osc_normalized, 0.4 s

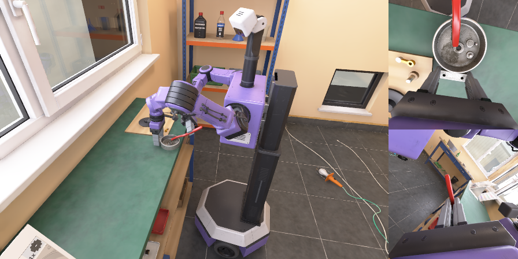R 282 145 892, -36 92 -15, 45 31 83, 8. L 435 197 843, 0 0 -100, -11 99 0, 57. Base. Camera 19 1017 1528, 22 -79 -57, -96 -28 2

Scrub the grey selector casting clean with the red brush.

[-0.040, -0.047, 0.040, 0.000, 0.000, 0.000, 1.00, 0.000, 0.000, 0.000, 0.000, 0.000, 0.000, 0.00, 0.000, 0.000, 0.000]
